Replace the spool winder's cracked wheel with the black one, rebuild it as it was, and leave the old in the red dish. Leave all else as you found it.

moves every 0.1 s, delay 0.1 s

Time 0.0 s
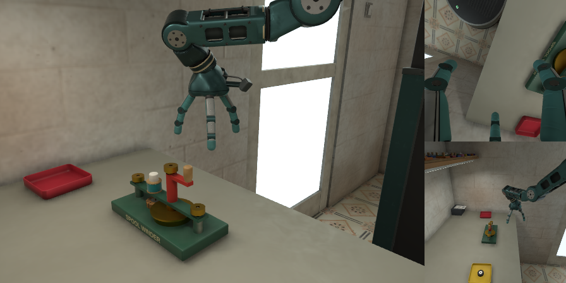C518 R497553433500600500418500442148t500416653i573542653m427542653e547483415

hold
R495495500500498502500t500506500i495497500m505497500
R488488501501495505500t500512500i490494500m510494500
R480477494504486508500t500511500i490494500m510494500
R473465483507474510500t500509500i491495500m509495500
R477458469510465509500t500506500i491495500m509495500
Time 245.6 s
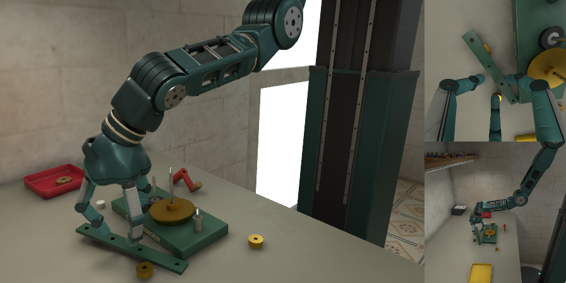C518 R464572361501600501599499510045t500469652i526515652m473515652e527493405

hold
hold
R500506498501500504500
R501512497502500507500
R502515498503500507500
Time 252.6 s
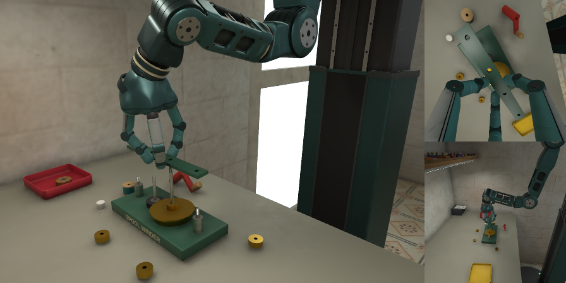C518 R476551384510599511596494474028t500480651i523513652m483510650e537497415

R500506500
R500506501
hold
hold
hold
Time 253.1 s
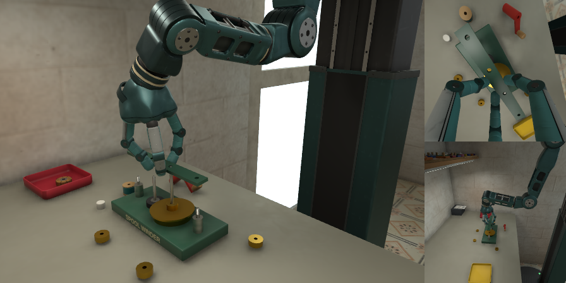C518 R476554384510599511596493473028t500480651i523513652m483510650e537497415

R500505500
R500510500
R500513500
R500513500
R500514500
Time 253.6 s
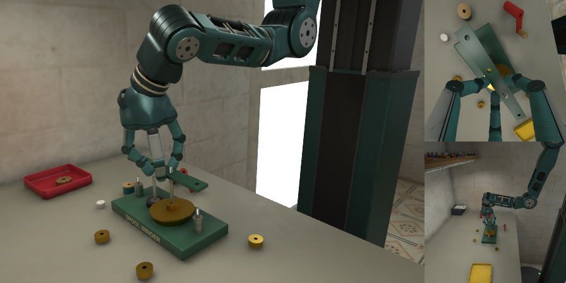C518 R476558384510599511596493473027t500480651i523513652m483510650e537497415

R500514500
R500514499
R500514499
R500514500
R500513500
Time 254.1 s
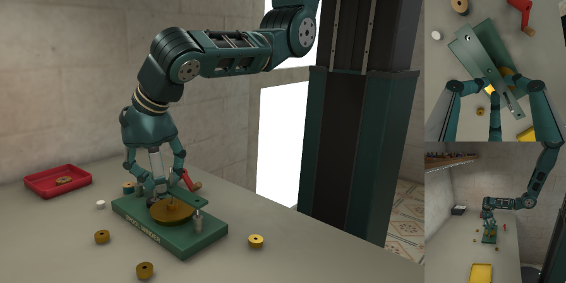C518 R476566384510599511596493473027t500480651i523513652m483510650e536497415

R500512500
R500510500
R500506500
hold
hold
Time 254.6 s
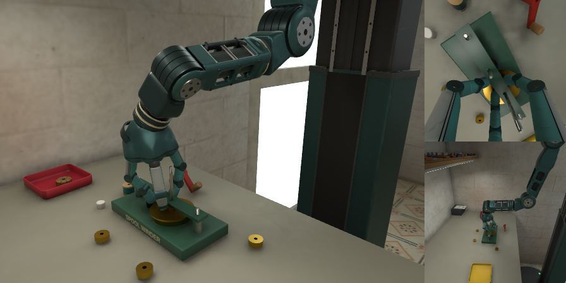C518 R476571384510599511596493473027t500480650i523513652m484510650e536497414

hold
Rt500500499i491495496m502499499
Rt500494501i498499499m495503501
Rt500490502i503502500m490506502
Rt500490502i504502500m490506502
Ri504502500m491505502
Ri502501500m497502501
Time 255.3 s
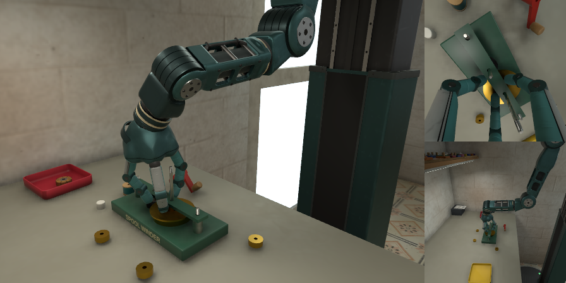C518 R476571384510599511596493473044t500470652i526515653m474515652e536497414

hold
R500499500
R500492500
R500481500
R500466500500499500500
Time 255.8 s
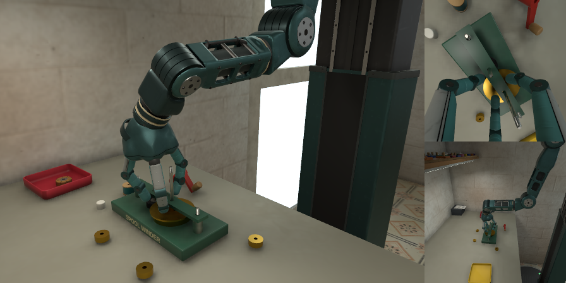C518 R476567384510599511596494473046t500469652i527516653m473516652e536497415

R500456500
R500456497
R500464491499498500500t500503500i497498500m502499500
R499479475498494501500t500505500i495497500m504498500
R499493459496491502500m504498500
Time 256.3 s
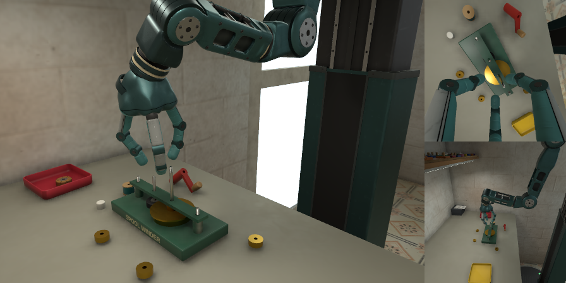C518 R475548377508599510598495480040t500472652i524514653m475514652e536497414

R499506448494488503500t500501500i498499500m501499500
R498515444494487504500t500504499i494497498m506497498
R499524446494488504500t500501500i499500500m502499500
R499531453494489503500t500503499i496498499m504498499
R500538470496493502500t500499501i502501501m499500501
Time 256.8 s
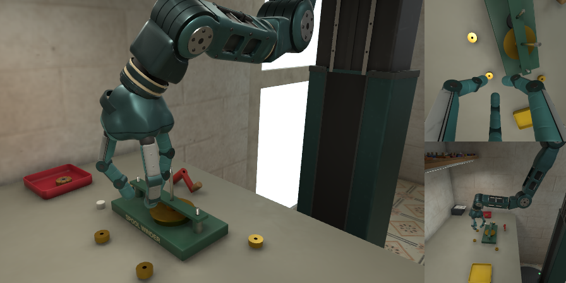C518 R475559351501600501600499500031t500475652i520512652m479512652e532494403

R499540486
R500535497499499501500
R500526500
R500513501
hold
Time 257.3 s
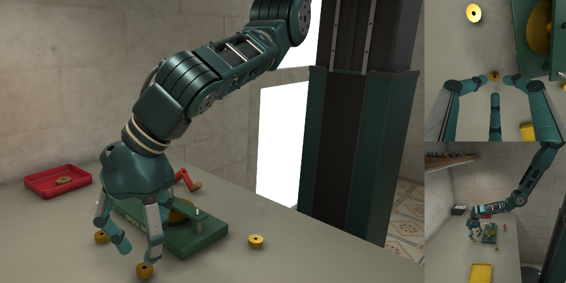C518 R475572349500600500600500502034t500474653i522513653m478513652e529491399

R500501501
hold
R500500500
hold
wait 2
R500509500
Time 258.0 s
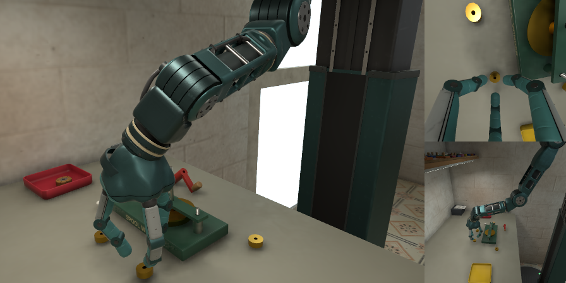C518 R475572349500600500600500502034t500474653i522513653m478513652e529491399

R499517500
R499521500
R498519499
R499513500
hold
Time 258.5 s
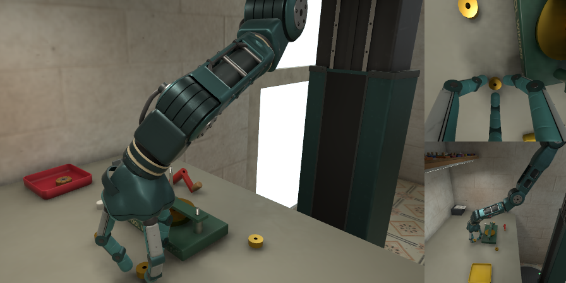C518 R474581349500600500600500502034t500474653i522513653m478513652e526488394

hold
R501500500t500504500i497498500m502499500
Rt500506500i492496500m507496500
Rt500506500i495497500m509495500
Rt500506500i495497500m505497500
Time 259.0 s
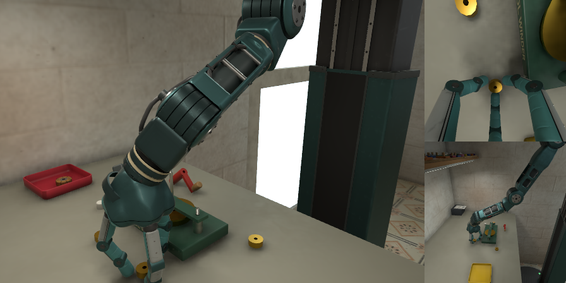C518 R474581349500600500600500502024t500479653i517510653m483510653e526488394

Rt500503500i499499500m501500500
Rt500504498i494497497m504498498
Rt500507496i490494495m509495495
Rt500509495i487493493m512493493
hold
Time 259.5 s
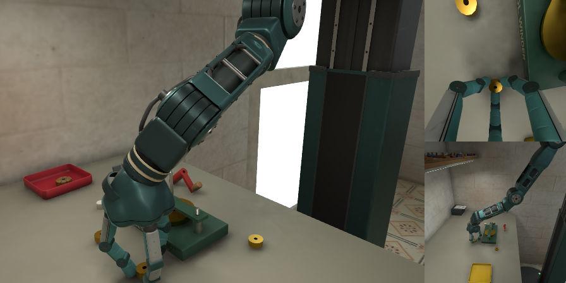C518 R474581349500600500600500502020t500482652i516509653m485509652e526488394

Rm511494495
hold
Rm510495495
hold
R500498500
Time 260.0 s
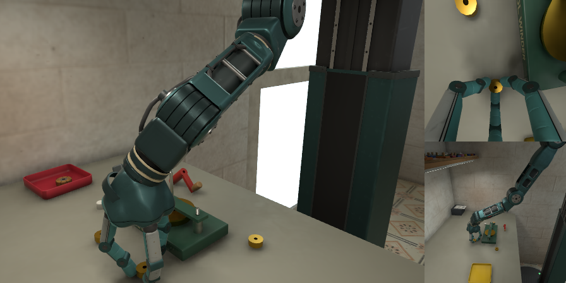C518 R474581349500600500600500502020t500482652i516509652m485509652e526488394

R501491501
R503482504500497500500
R509474509500492500500
R514471515500487500500
R518471520500483500500
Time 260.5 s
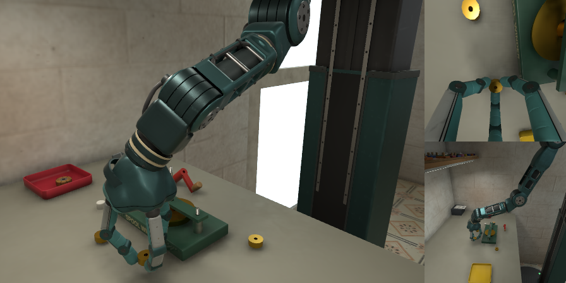C518 R477573351500600500600500509020t500482652i516509652m485509652e533494404

R519474521500481500500
R516481517500484500500
R513487513500487499500t500507497m511495495
R513488513500487499500m511495495
R515487516500485500500m511495495
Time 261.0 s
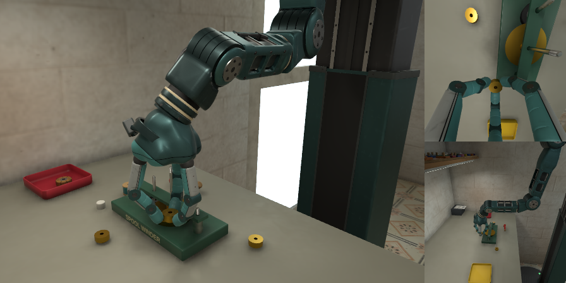C518 R485562361500600500592500538020t500482652i516509652m485509652e543498418

R518489520500483500500m511495495
R519493521500482500500m511495495
R515501516500485500500m511496495
R509509509500491500500m511496495
R504509504500496500500m511496495
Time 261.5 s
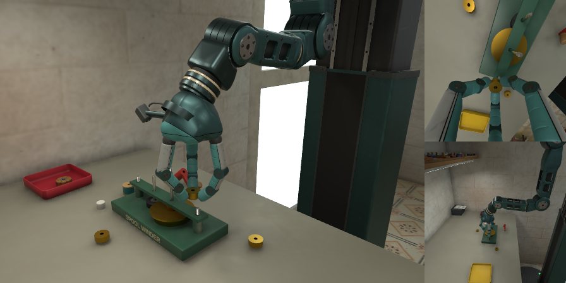C518 R493560369499600500579501561020t500482652i516509652m485509652e552499428

Rm511496495
Rm511496495
R500500500500500499500m511496495
Rm511496495
Rm511496495
